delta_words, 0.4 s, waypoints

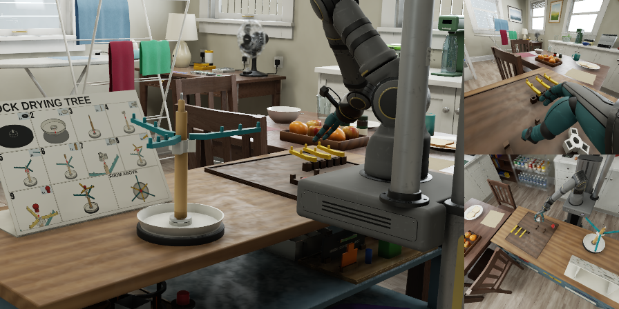R 245 355 1888, -59 77 24, 37 0 93, 59, tips 13 3 105, 17 74 105, 3 75 105. Base. Camera 495, 0 21 98, 100 -2 0

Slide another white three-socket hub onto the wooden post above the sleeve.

R right 115 down 79 away 5 tipaway 1 ccw 12 tipleft 6t500500500i500500500m500500500 B500500500
